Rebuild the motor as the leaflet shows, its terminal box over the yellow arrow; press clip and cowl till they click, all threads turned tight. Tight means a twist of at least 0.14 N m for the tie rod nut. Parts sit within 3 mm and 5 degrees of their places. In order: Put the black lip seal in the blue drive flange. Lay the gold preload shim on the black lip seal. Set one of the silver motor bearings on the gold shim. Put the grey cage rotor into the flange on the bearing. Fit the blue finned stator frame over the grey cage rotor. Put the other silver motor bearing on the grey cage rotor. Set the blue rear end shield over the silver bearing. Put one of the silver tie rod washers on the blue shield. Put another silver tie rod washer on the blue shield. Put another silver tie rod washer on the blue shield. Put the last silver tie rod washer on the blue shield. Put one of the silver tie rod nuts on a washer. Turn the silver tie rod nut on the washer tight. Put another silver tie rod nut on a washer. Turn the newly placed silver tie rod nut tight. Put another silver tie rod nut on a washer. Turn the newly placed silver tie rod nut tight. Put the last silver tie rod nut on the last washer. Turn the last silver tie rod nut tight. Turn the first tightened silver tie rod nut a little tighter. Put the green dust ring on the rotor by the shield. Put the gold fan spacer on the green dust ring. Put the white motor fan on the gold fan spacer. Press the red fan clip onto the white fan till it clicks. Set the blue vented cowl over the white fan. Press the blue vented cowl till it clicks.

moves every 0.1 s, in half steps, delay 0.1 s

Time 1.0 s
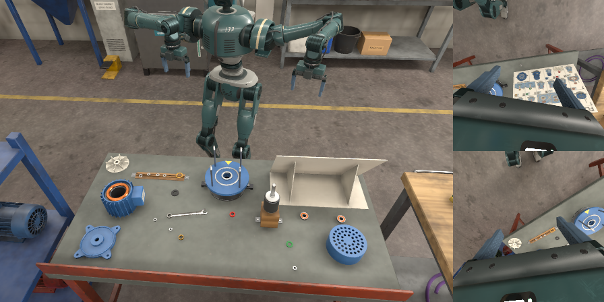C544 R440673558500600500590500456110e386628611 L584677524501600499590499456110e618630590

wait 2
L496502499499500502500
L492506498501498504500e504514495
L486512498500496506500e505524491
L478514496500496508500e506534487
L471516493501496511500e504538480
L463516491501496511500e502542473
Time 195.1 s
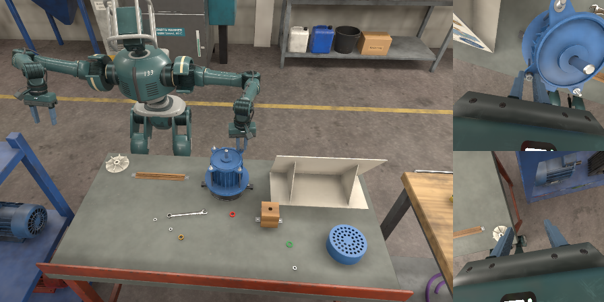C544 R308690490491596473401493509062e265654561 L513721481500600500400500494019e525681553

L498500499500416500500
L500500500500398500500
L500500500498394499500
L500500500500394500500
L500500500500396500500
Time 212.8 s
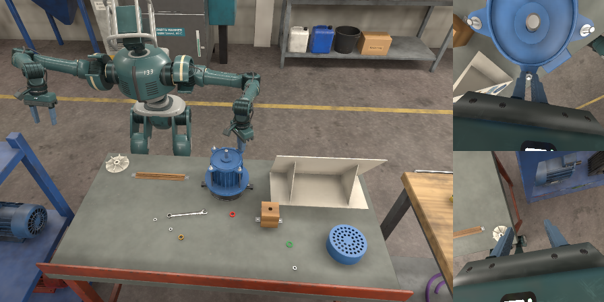C544 R307690490491596473401493509062e265653562 L513721481501600500449501586012e525683553

L501500498500524500500
L501500498500568500500
L500500500500596500500
L500500500502604501500
L500500500502604501500
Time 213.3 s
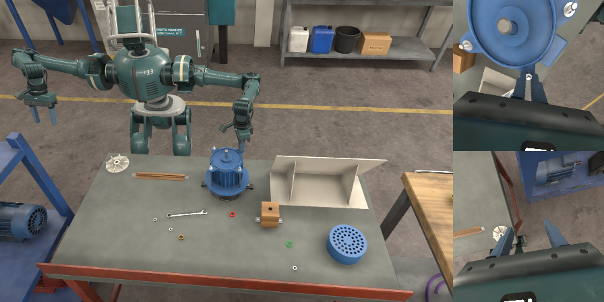C544 R308690490491596473401493509062e265653562 L513721481501600500491500600012e525683553

L500500500502606501500
L500500500502606501500
L500500500502606501500
L499500502502606501500
L501500502502604501500
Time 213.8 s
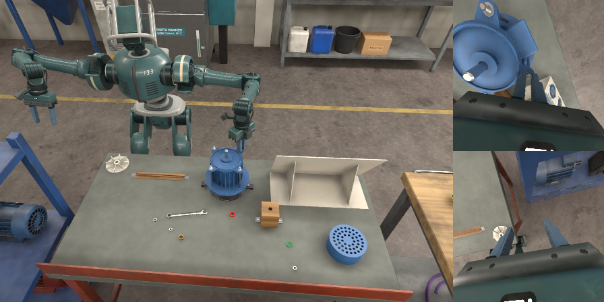C544 R308690490491596473401493509062e265653562 L513721481501600500579500562012e525683553

Re502500501 L501500502502604501500e501492502
L501500502500606500500
L501500502500608500500
L501500502502608499500
L503500503502606499500
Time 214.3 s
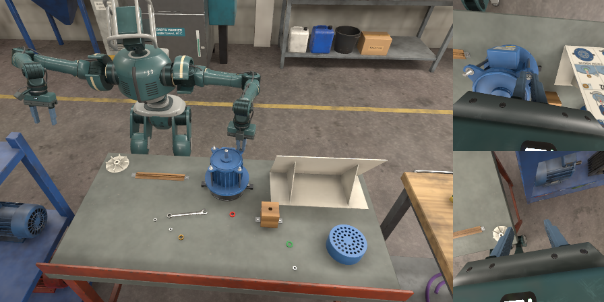C544 R307690490491596473401493509062e265653562 L513721481500600499594500467012e525682553

L504500501501606498500
L504500501500606500500
L504500501500604500500
L504500501501602498500
L504500501501604498500
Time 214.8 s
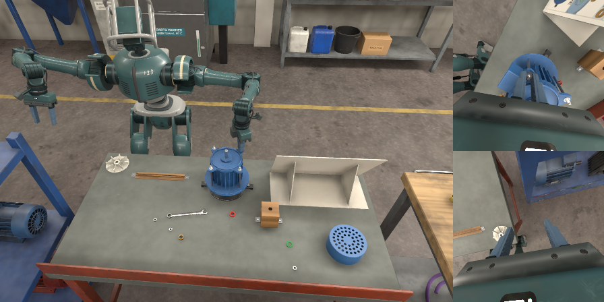C544 R307690490491596473401493509062e265653562 L512721481500600500522500402012e525683553

L504500499501604498500
L504498499500606500500
L504498499500606500500
L504498499500606500500
L504498499501606498500
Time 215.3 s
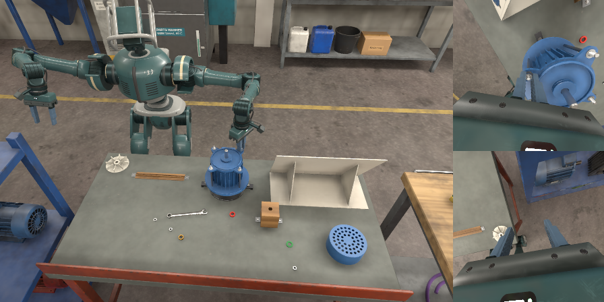C544 R307690490491596473401493509062e265653562 L512721481500600500430500429012e525683553

L502498499498604499500
L502498499498580499500
L502498499500538500500
hold
hold
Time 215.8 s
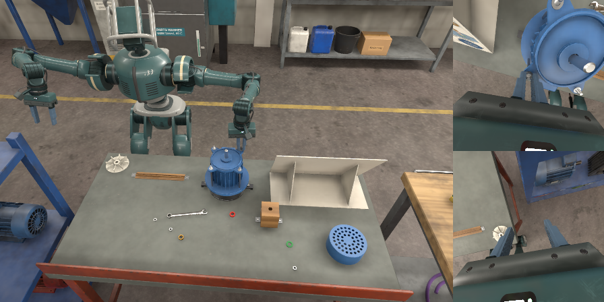C544 R308690490491596473401493509062e265653562 L513721482500600500400500498012e525683553

L502498499498500499510
L502498499498500499507
hold
hold
hold
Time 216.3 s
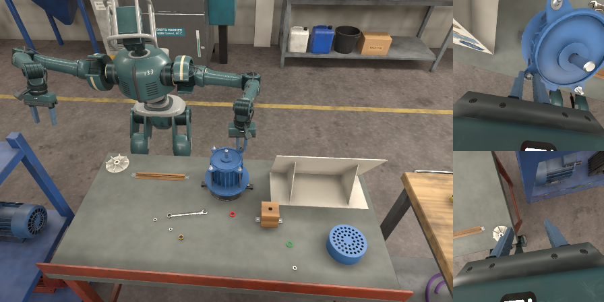C544 R308690490491596473401493509062e265653562 L513721481500600500400500499019e525683553

L500498500
L500498500500492500500
L500498500500454500500
L500500500500414500500
L500500500500398500500
L500500500500396500500
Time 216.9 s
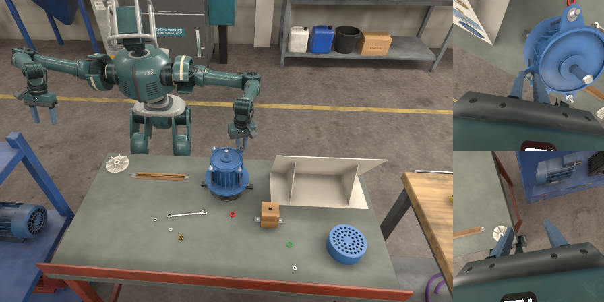C544 R308690490491596473401493509062e265653562 L513720481501600500406500465019e525683553

L500500500500396500500
L500500500500394500500
L500500500500394500500
L500500500500394500500e500494500
L500500500500394500500
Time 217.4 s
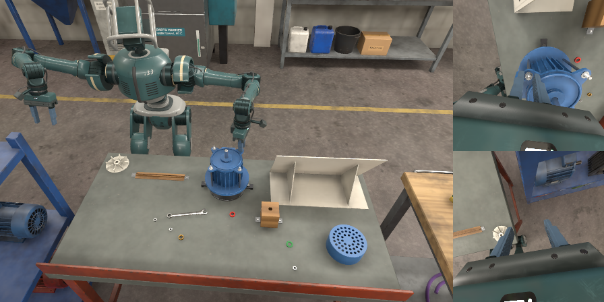C544 R308690490491596473401493509062e265653562 L513720481501600500478500402019e525683553

L500500500500394500500
L500500500500396500500
L500500500500394500500
L500500500500394500500
L498500499500396500500
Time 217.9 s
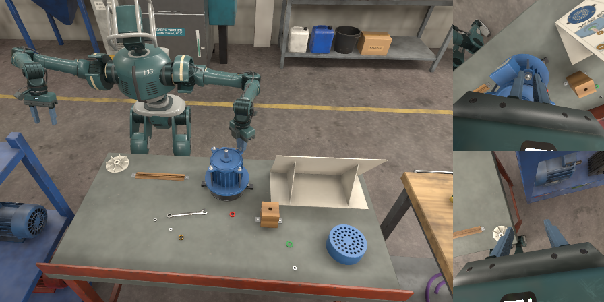C544 R308690490491596473401493509062e265652562 L513720481501600500571499430019e525683553

L498500499500396500500
L500500500500396500500
L500500500500396500500
L500500500500394500500
L500500500500394500500
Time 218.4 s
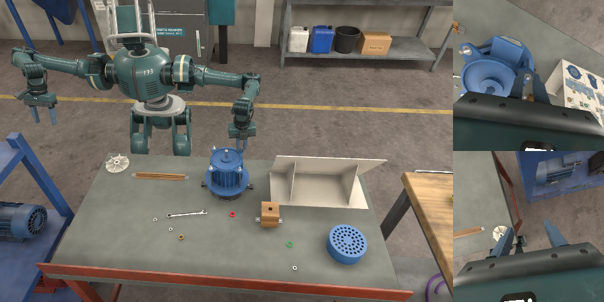C544 R308690490491596473401493509062e265652562 L513720481501600500598499522019e525683553

L500500500500396500500
L500500500500394500500
L500500500498394499500
L500500500498394499500
L500500500500394500500
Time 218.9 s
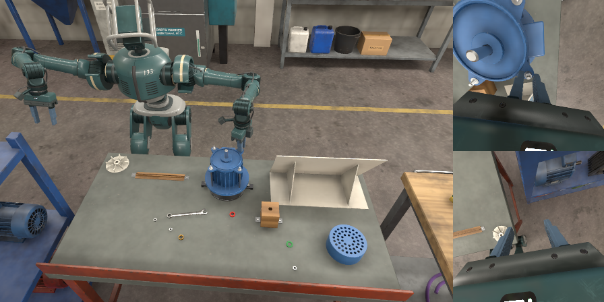C544 R308690490491596473401493509062e265652562 L513720481501600500533500594019e525683553

Re502500501 L500500500500394500500e500494500
L500500500500402500497
L502502501500440500500
L500508500
hold
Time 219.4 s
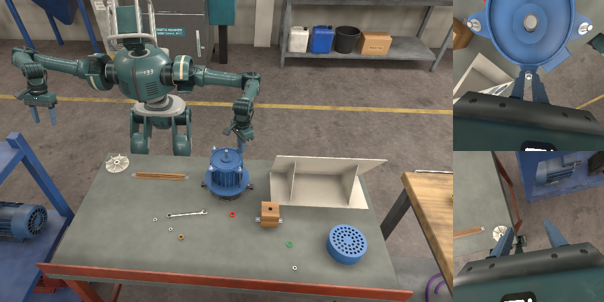C544 R307690490491596473401493509062e265652562 L513721481501600500450500586016e525683553

hold
L500500500498500499484
hold
L502500501500500500500
hold
